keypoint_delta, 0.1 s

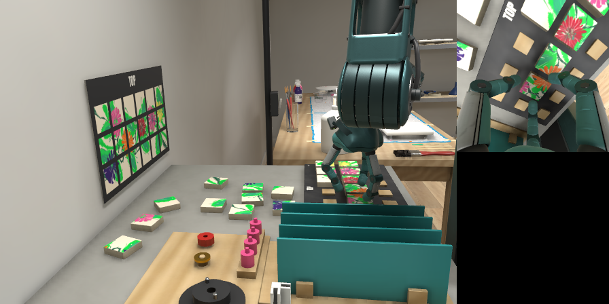R 255 315 790, 0 100 9, 99 1 -17, 58, tips 0 -32 151, 34 19 152, -35 20 153. Base. Camera 366, -1 27 96, 100 5 0

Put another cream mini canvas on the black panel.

R468486529493501487504500502t500495501i499500501m501499500 B500500500
